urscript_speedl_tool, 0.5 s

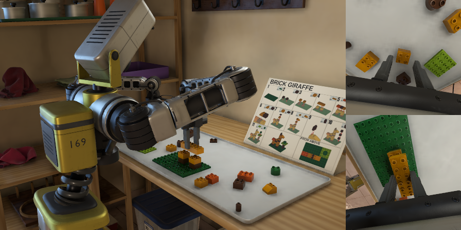R 55 461 1238, 0 100 0, 82 -1 57, 30. L -93 496 1513, 0 100 -1, -30 -1 -95, 45. Base. Camera 549, -1 27 96, 100 3 0

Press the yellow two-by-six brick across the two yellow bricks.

speedl(in_tool([0.009, -0.013, 0.014, -0.01, -0.01, -0.03]), a=5) # right
rq_move(254) # right
speedl(in_tool([-0.001, -0.001, 0.002, 0.01, 0.00, -0.01]), a=5) # left
rq_move(150) # left
set_base([0.000, 0.000, 0.000])
